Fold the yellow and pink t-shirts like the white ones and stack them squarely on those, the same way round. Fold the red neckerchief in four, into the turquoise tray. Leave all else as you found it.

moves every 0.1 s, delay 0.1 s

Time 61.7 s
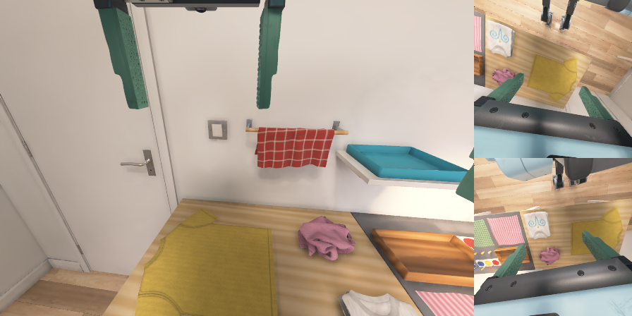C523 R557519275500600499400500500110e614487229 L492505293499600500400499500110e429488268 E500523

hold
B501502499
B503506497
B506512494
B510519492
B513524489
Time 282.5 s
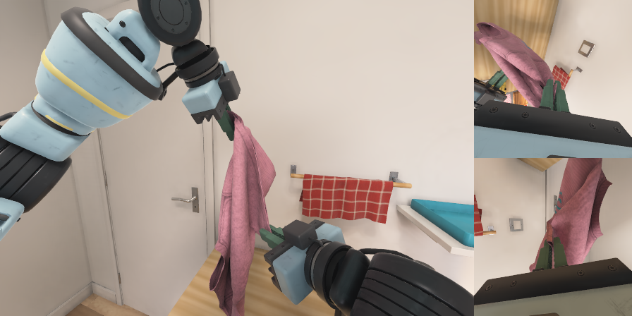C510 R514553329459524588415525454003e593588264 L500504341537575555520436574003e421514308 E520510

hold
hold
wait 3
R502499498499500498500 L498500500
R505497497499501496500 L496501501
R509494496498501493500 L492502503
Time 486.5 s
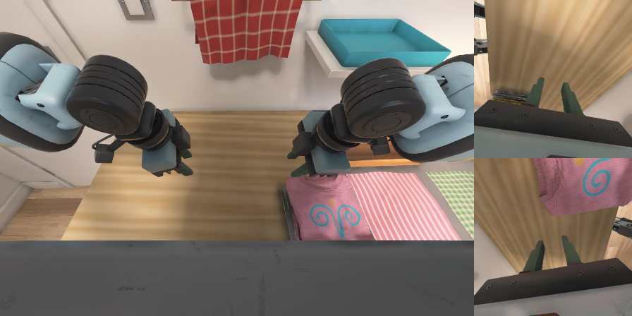C555 R534587305483597517506519402035e618547284 L472586305517597517483486597035e385533287 E500555

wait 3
R500499503501500500500 L500500502501500500500
R500498506503500500500 L500500506503500500500
R500497511506501500500 L500501511507501500500
R499496515509502501503 L500502516510502501503
R499495520511502501500 L500502520512502501500
R500494522512502501500 L500501522514501501500
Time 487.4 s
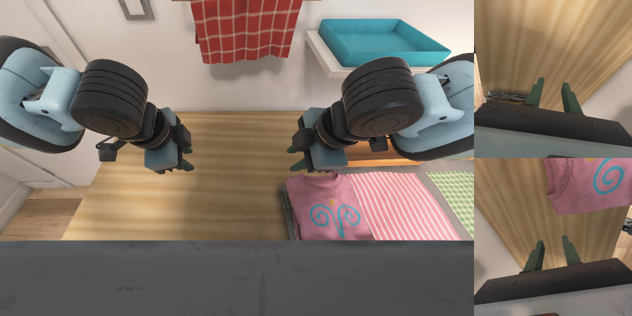C555 R534585310483595528504529404038e618546284 L472586311517595528485475596038e385534287 E500555

R500494524513502501500 L500501523515501501500
R500494523513502500500 L501501523515501501500
R500494523513502500500 L501501522515501501500
R499493523513502501500 L500501521514501502500
R500493522513501501500 L500500521514501502500e502502502
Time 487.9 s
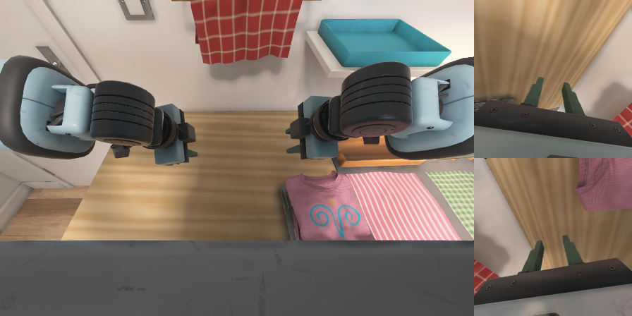C555 R534582322484586548501548412038e618547284 L472587322517585550487452587038e386536288 E500555

R500494521513501501500 L501500522515501501500e502503502
R500494521514502501500 L501500521515500501500
R500495522514502501503 L501501520514500501503
R500494522514502501500 L501500520514500501500
R500494521514502501500e500503500 L501500520514500501500
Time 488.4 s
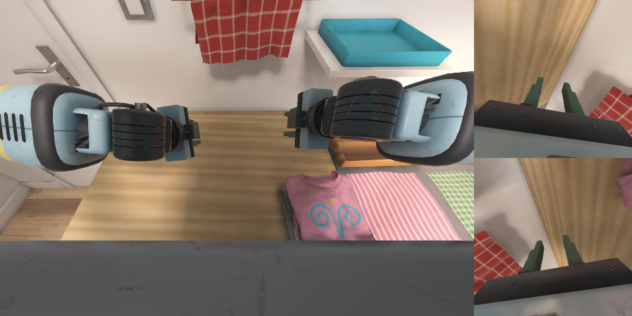C555 R534579335484570570498570429041e618550284 L473587335515568572489429569041e388540289 E500555

R500494520514502501500 L501499520515499501500
R501493520514502501500 L501500519515499500500
R501494520514501501500 L502500518515499500500
R502494521514501501503 L502500518514499501503
R502494520514502501500 L502499518514499501500e508509504
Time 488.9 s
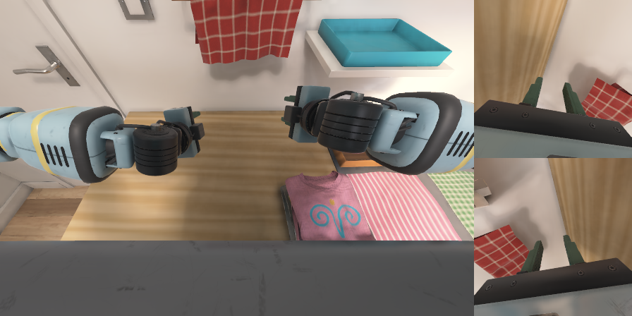C555 R534575346485549586495586450041e618553284 L474587345514546588489413548041e391546291 E500555

R502495520514502501500 L502499518514499501500e508508504
R502494520515502501500 L502498518515499500500e508510504
R503495520515502501500 L502500517514499500500
R503494519515501502500 L503498517514499501500
R502494519515501502500 L503498516515499501500
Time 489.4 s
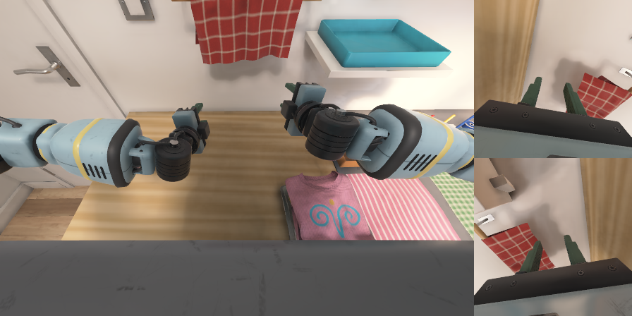C555 R536573357488524596492596475044e616559283 L475586355512522597489403523044e396552294 E500555

R503494518514502501500 L503498517515499500500
R502494518514502500500 L502498517514499500500
R502494518514501501500 L502498517514499500500
R502495517514501501500e494508502 L502498516514499500500e514509505
R502495516513501500500 L502497517514499500500
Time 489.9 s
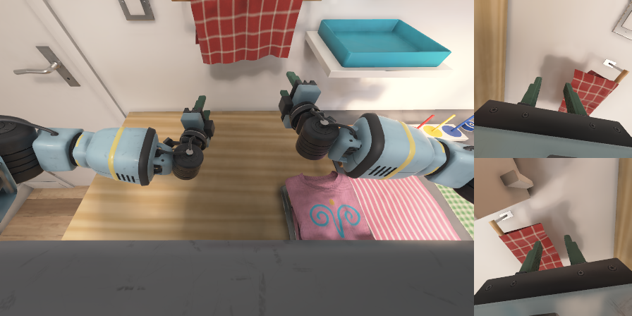C555 R537570367490498599489599501044e613565284 L477585364509495599489401496044e402559296 E500555

R502495516513501500500 L502495517514499500500
R501496516513501501500 L502495516514499500500
R502496515513501501500 L502492516514499500500
R501496514512501500500 L502489517514499500500
R501496514512502500500 L502487517514499500500e518503506
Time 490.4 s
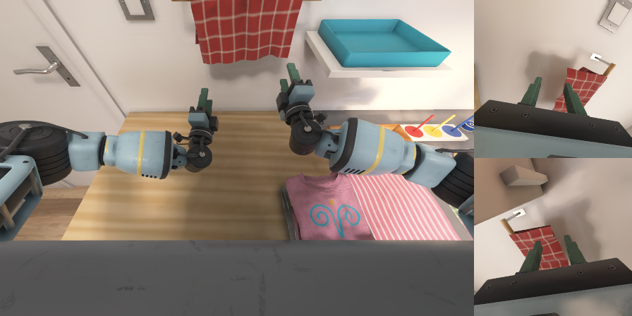C555 R538567375491476597489597523044e609569285 L478582372508471595489405472044e408563297 E500555

R501495514512502501500 L501486517514499500500
R502496514512501501500 L501484517514499500500
R501496512511501500500e487501507 L501485515513499500500
R500497510509501500500 L501488512511499500500
R500498507506500500500 L501491508507499500500
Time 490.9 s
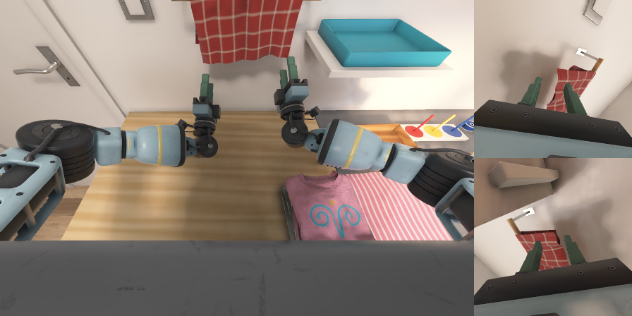C555 R538565382494454588490588546044e601572289 L479574382506446584490416446044e420565300 E500555

R500500504503500500500 L500495505504499500500
L500497502
L500499501
hold
hold
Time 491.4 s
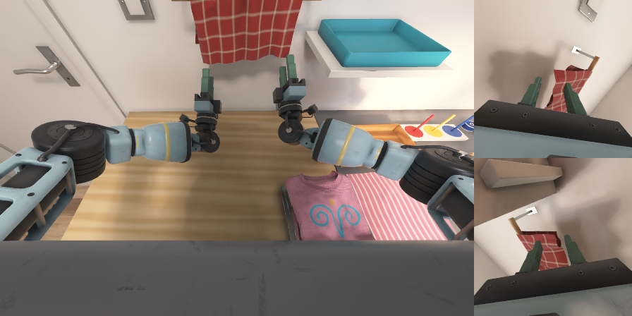C555 R538565384494450586490586549044e599573290 L479572384505441581490419442044e421565300 E500555

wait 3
R500499501 L500499501
R500497502 L500497503
R499495505 L499493505
R499493507 L499490507
R498492508 L499488509
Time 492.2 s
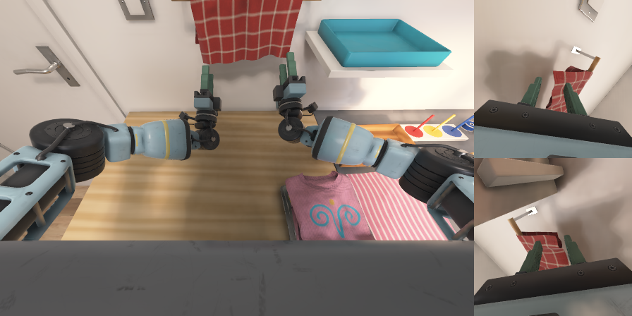C555 R538563386494450586490586549044e599572291 L479569386505441581490419442044e421564301 E500555

R498491508 L499488510
R499491508 L499488510
R499493508 L499489509
R499495506 L499492506
R499496503 L499496503
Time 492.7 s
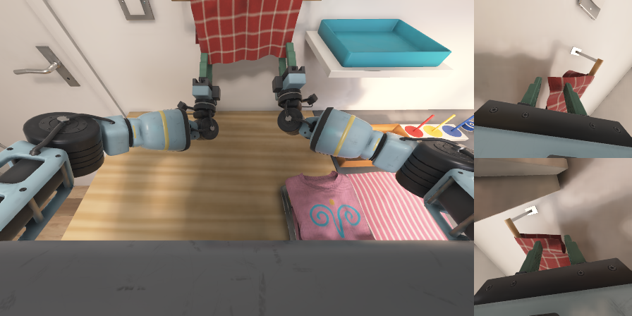C555 R537559390494450586490586549044e597570292 L478563391505441581490419442044e422561302 E500555

R500498501
L500499501
hold
R500500500 L500500500
hold
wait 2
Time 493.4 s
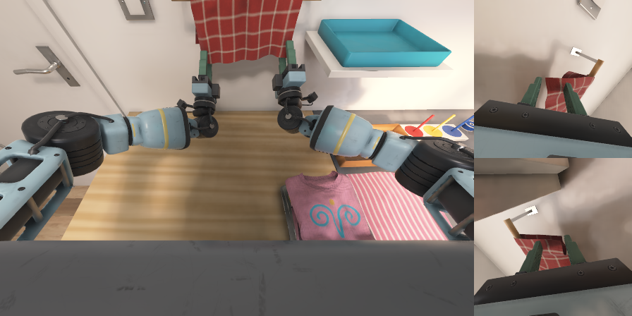C555 R537558390494450586490586549044e596570293 L478563391505441581490419442044e422561302 E500555

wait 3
R500500501 L500499502e503496502
R500499502500500500493 L500497504500500500493
R500499502 L501497504
R499501502500500500490 L501499504500500500491
R499502502 L501501503
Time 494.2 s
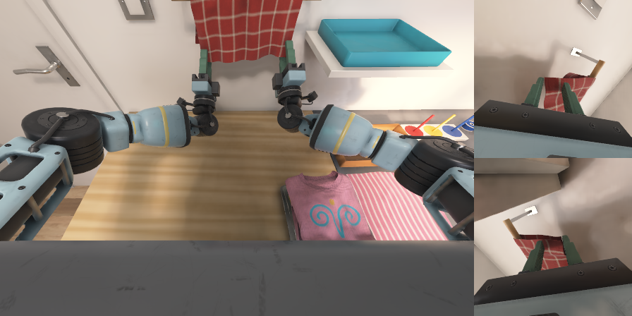C555 R537558391494450586490586549029e596570293 L478562393505441581490419442029e423560302 E500555

R500503502500500500490 L500502502500500500490
R500503501 L500503502
R500503501500500500491 L500502502500500500491
R500503502 L500502501
R500503502500500500495 L500502501500500500495
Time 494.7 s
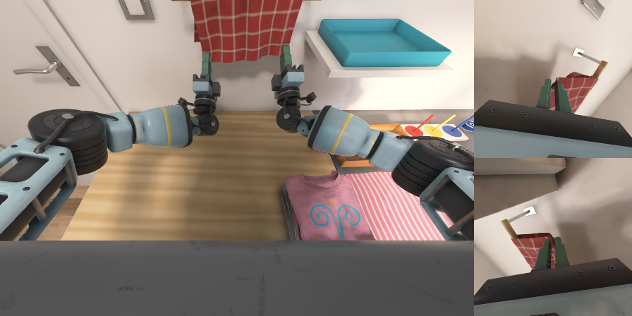C555 R537559392494450586490586550009e595570293 L478563394505441581490419442010e425561302 E500555

R499503502500500500495 L501503502500500500495
R499503501 L501502502
R500502501
hold
hold
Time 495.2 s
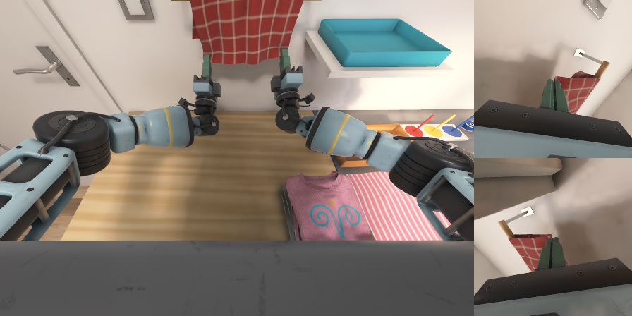C555 R537561393494450586490586550002e594571293 L478564394505441581490419442002e426561302 E500555

L500501500
hold
hold
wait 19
R500499498499500500500 L500499498499500500500
R500498496497500500500 L499497495497500500500
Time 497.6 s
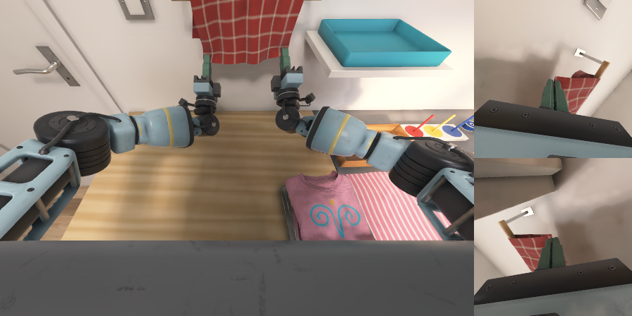C555 R537560393494450586490586549002e594571293 L478564394505441581490419442002e425561302 E500555

R501496493495500500500 L498494491494500500500
R501495489493499500500 L498493488491501500500
R502494486490499499500e519489494 L499491484488501500500
R502494484489500499500e520487494 L499490482487501500500
R501493483488500499500 L498490481486501500500
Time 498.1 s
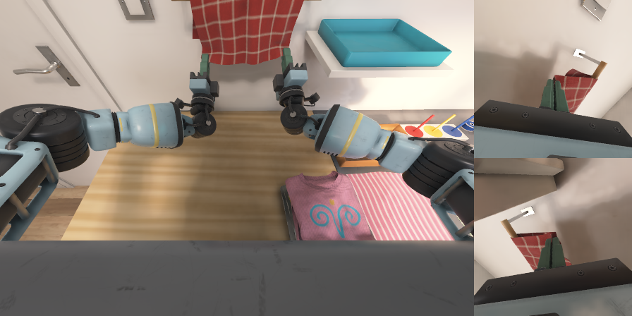C555 R537558387493462592490592537002e603567290 L478560388506455589490411455002e413554301 E500555

R501496483488499500500 L498493481486500500500
R501492483489499500500 L499490481487500500500e481480495
R500495482488499499500 L500492481486501501500
R500493481488499499500 L499491480486501501500
R500494481488499500500 L499492480487501500500
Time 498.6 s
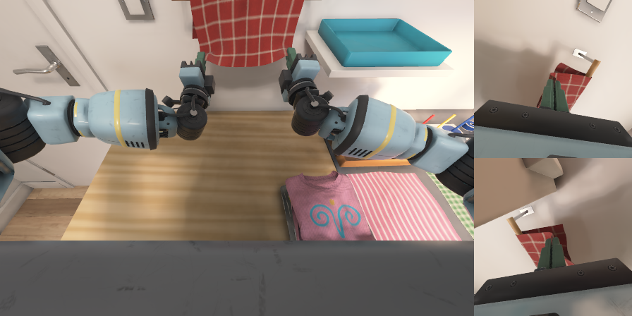C555 R538555377492483598491598516002e611560287 L477556377507479598491402480002e402544298 E500555

R500494480487499500500 L499492480487501500500
R500494480487499499500e509481497 L499492481486500500500
R500494479488499499500e507479498 L499491480486500500500
R500495479488500499500e506483498 L500492480486501500500
R500496479487499500500 L500494480486501500500
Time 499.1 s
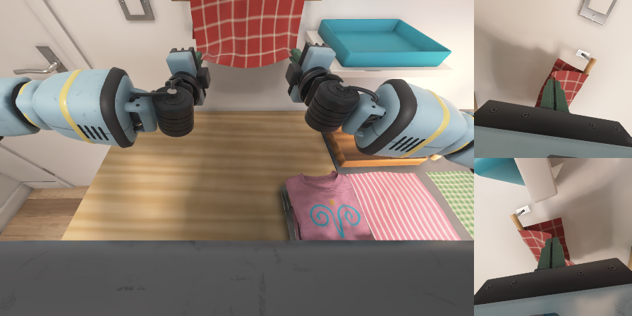C555 R538552368490504599491600495002e615553286 L476552367508502600491400503002e397537295 E500555

R500496479487499500500 L500495479486501500500e493481494
R500498479487499499500 L500497479486501500500
R499498478487499499500 L499497478486501500500
R500500477486499500500 L499499478486501500500
R500500476486499500500 L500500477486500500500
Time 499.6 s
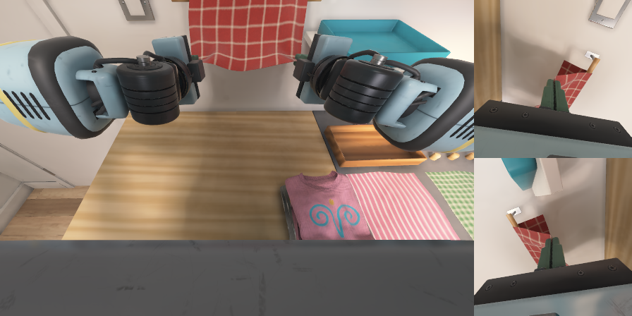C555 R538551355489530595493595469002e618545285 L476550355511530595492405531002e393528292 E500555

R500501474486499499500 L500500476485500500500
R500501473486499498500 L500500475485501500500e497486495
R499500472485499498500e501483500 L499500475485501500500e497486495
R498501474486499499500 L499500476486501500500e498490496
R499499484492499500500 L500499485491500499500e499494498
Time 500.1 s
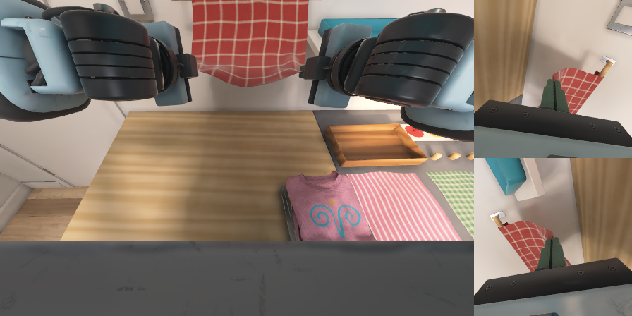C555 R538550341488552585495585447002e618538284 L476549342511552584493416553002e392522289 E500555

Le500499500
R501501500499500500500 L501501501499500500500
R500500501
hold
hold
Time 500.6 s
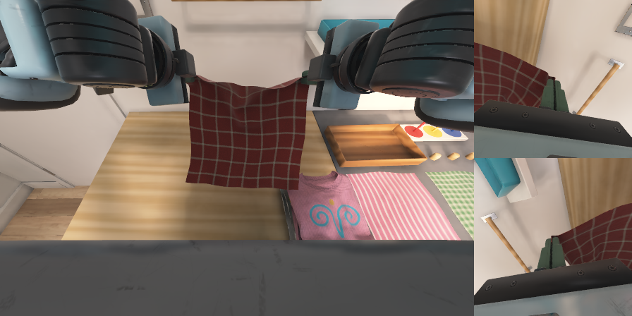C555 R537551338488558581495581441002e618536284 L476550339512559580492420560002e392521289 E500555

hold
hold
R500501491494499499500 L500500490494500500500
R499501483488498499500 L499500480489500499500
R498500484487498499500 L499499476487500499500
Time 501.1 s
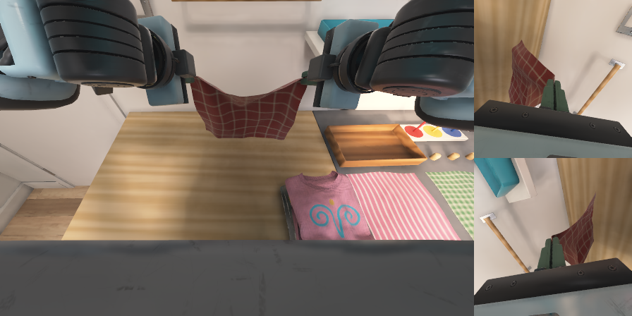C555 R537551335488563577496577436002e618535284 L476550336512563576492424564002e391520288 E500555

R498501489487498498500 L499501477488500499500
R499501495488498498500 L499501480489499499500
R498501499489497498500 L498501482489498499500
R497502500489495498500 L499501482489496498500e502492498
R496503500490493498500 L498502482490494498500
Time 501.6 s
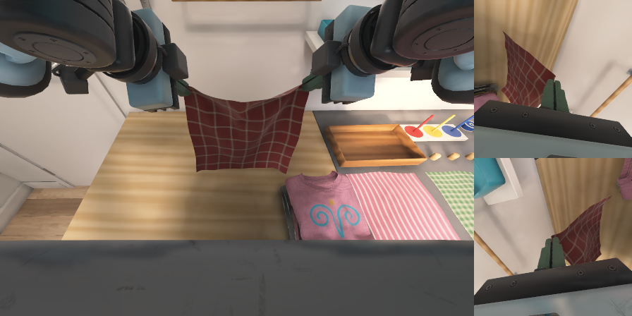C555 R536551331486579560502561421002e615532286 L475550324512578561489440579002e391517288 E500555

R495503501491492498500 L498503483491493499500
R494503501491490498500 L498504484491492499500
R493504501492489498500 L498505485491491498500
R493505501492489498500 L498505485491490498500
R493505501493489498500 L498505484492489499500
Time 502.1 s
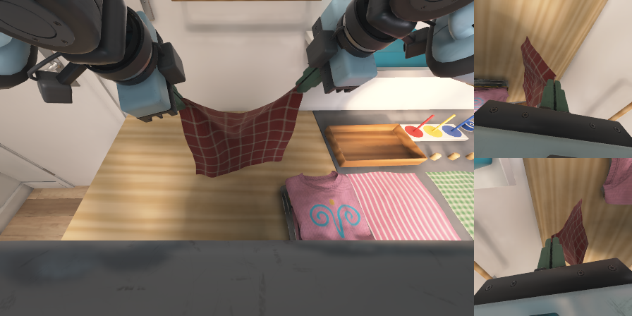C555 R534553331481587545517548414002e613532288 L474551316507586550477453585002e393515288 E500555

R492505502493488499500 L499505484493489499500
R492505502494488498500 L500506484493489499500
R491506502494489498500 L500506485493489498500
R491507502494489497500 L499506484494490498500
R490507503494489497500 L500506484494490498500
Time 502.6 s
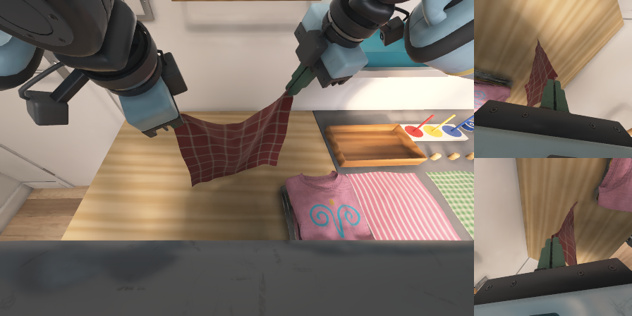C555 R529556333476593527538535414002e607534292 L473555307500593537457466584002e396514290 E500555

R488507503495489498500 L500507484494490498500
R487508504495488498500 L500508484495489498500
R486508506495488498500 L500509484496489498500
R485508507496488498500 L501509484496489498500e505497501
R485509506497489499500 L501509486496489498500e504496500
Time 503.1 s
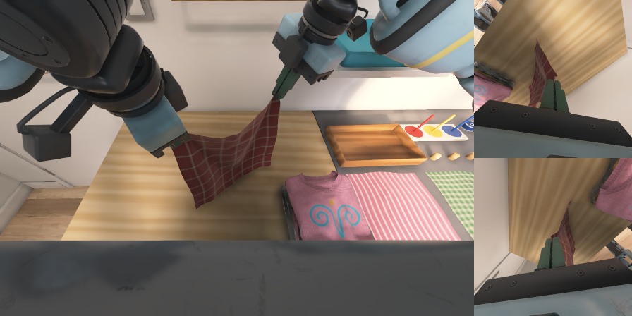C555 R522560335476596512558524422002e598536297 L473559298497596529440475576002e398513291 E500555

R487508505497491499500 L501508487497491499500e502498501
R492506503498493499500e490500504 L501506491498494499500
R495502502499496500500 L500502495499496499500
R497501501 L500501497
R499502501500499500500 L500502499
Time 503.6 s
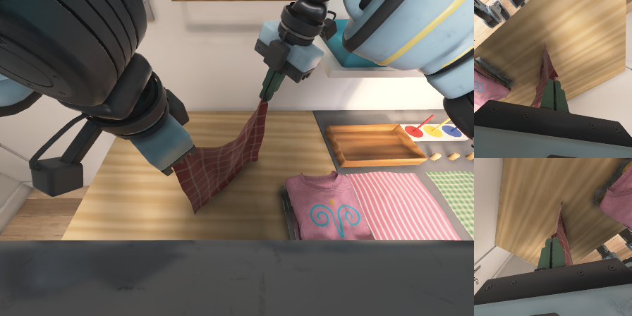C555 R517563337476597505568520430002e593537299 L473562293495597524430479568002e399513291 E500555

L500500500500500500500
hold
L500500500
hold
hold
